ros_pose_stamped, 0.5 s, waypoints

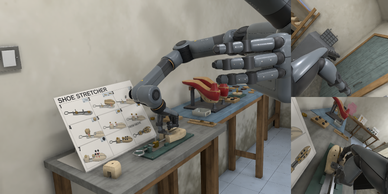R 431 -231 53, 0 -3 -100, -78 -63 2, 13, tips 17 26 107, 26 67 109, 6 44 74, -13 40 66. L 375 424 429, 88 -48 -5, -48 -88 1, 96, tips 17 13 122, 29 -106 123, 6 -107 125, -18 -107 121. Base. Camera 532 894 465, -1 -98 -22, -100 3 -6
right_pose: {position: {x: 0.4308, y: -0.2314, z: 0.0535}, orientation: {x: 0.902, y: -0.432, z: 0.007, w: 0.016}}
right_gripper: {position: 0.0132}
right_thumb: {thumb_x: 0.0167, thumb_y: 0.0256, thumb_z: 0.1074}
right_index: {index_x: 0.0258, index_y: 0.0667, index_z: 0.1091}
right_middle: {middle_x: 0.0056, middle_y: 0.0439, middle_z: 0.0740}
right_ring: {ring_x: -0.0131, ring_y: 0.0400, ring_z: 0.0661}
left_pose: {position: {x: 0.3753, y: 0.4242, z: 0.4289}, orientation: {x: 0.705, y: -0.175, z: 0.665, w: 0.174}}
left_gripper: {position: 0.0960}
left_thumb: {thumb_x: 0.0169, thumb_y: 0.0126, thumb_z: 0.1220}
left_index: {index_x: 0.0291, index_y: -0.1060, index_z: 0.1235}
left_middle: {middle_x: 0.0056, middle_y: -0.1069, middle_z: 0.1246}
left_ring: {ring_x: -0.0180, ring_y: -0.1070, ring_z: 0.1210}
base: {forward: 0.0000, left: 0.0000, turn_left: 0.000}

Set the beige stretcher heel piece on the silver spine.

right_pose: {position: {x: 0.4348, y: -0.2264, z: 0.0893}, orientation: {x: 0.931, y: -0.365, z: 0.023, w: -0.001}}
right_gripper: {position: 0.0135}
right_thumb: {thumb_x: 0.0167, thumb_y: 0.0259, thumb_z: 0.1076}
right_index: {index_x: 0.0253, index_y: 0.0668, index_z: 0.1090}
right_middle: {middle_x: 0.0056, middle_y: 0.0440, middle_z: 0.0741}
right_ring: {ring_x: -0.0133, ring_y: 0.0401, ring_z: 0.0658}
left_pose: {position: {x: 0.3752, y: 0.4241, z: 0.4289}, orientation: {x: 0.705, y: -0.175, z: 0.665, w: 0.174}}
base: {forward: 0.0001, left: 0.0000, turn_left: 0.001}
